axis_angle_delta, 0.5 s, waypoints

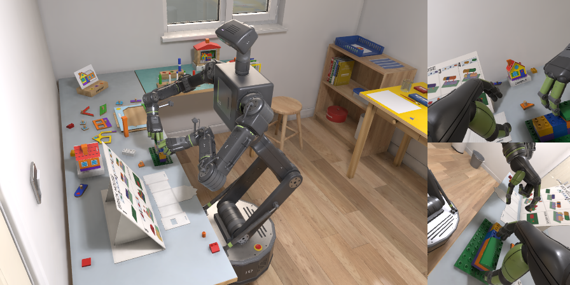R 373 -205 71, 7 2 -100, 2 100 2, 74, tips 15 2 124, 24 92 125, 7 91 125, -10 42 57, -22 41 51. L 374 -43 115, 45 -36 -82, -89 -9 -45, 54, tips 15 -12 124, 23 -81 126, 7 -81 125, -10 -40 66, -21 -39 59. Base. Camera 675 1316 1109, -31 -77 -56, -93 35 3

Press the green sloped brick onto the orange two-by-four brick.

right position: -0.4 2.9 2.1; rotation: 0.82 0.56 0.09 4.8; gripper: 8.0; thumb: 0.0 -0.3 0.0; index: 0.0 0.2 0.0; middle: 0.0 0.3 0.0; ring: 0.0 -0.2 0.7; little: 0.1 -0.2 0.7
left position: 0.0 0.0 0.0; rotation: 0.88 0.22 -0.41 0.1; gripper: 5.5; thumb: 0.1 0.0 0.0; index: 0.0 -0.1 0.0; middle: 0.0 -0.1 0.0; ring: 0.0 0.0 0.0; little: 0.1 0.0 -0.1
base: 0.0 0.0 0.0
